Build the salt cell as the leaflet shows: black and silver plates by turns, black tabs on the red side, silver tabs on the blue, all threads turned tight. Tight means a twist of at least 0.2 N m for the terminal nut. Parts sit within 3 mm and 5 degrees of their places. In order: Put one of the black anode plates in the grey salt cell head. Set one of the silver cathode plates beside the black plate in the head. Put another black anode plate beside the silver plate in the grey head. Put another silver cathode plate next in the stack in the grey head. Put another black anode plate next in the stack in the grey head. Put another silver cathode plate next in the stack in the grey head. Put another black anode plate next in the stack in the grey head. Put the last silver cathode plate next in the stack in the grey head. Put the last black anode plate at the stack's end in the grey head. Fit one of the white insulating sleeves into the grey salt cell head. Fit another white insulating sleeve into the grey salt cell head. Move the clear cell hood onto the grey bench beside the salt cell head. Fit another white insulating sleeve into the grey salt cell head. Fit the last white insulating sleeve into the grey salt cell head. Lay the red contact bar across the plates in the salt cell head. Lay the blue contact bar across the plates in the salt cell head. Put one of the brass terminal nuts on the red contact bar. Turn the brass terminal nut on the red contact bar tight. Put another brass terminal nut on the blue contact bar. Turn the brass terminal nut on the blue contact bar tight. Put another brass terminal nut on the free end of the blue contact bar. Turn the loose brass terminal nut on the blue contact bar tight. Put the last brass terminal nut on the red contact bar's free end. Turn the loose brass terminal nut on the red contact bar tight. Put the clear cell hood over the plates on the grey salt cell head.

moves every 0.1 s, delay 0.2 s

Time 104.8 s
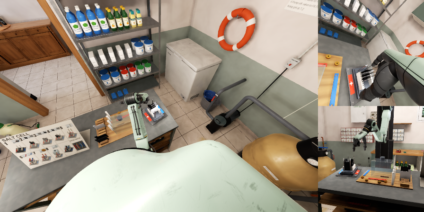C555 R461682372512599499510500600064t520499649i519613650m508553590r487549579e479664268

R473504483499482500500
R473504484499482500500
R473504484500483500500
R473504484500483500500
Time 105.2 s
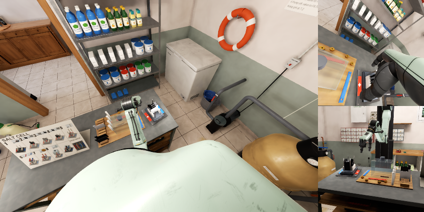C555 R449684364512599502481500598064t520499649i519613650m508553590r487549579e479666263

R473504484500482500500
R474504484500482500500
R474504483500482500500
R473504484500482500500
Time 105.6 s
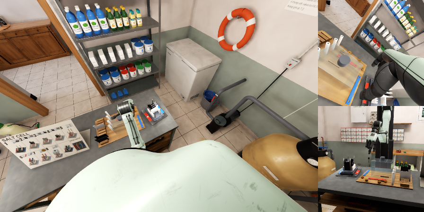C555 R439685358513599506458500591064t520499649i519613650m508553590r487549579e479666259

R473504484500482500500
R473504484500482500500
R473504484500483500500
R474504484500483500500
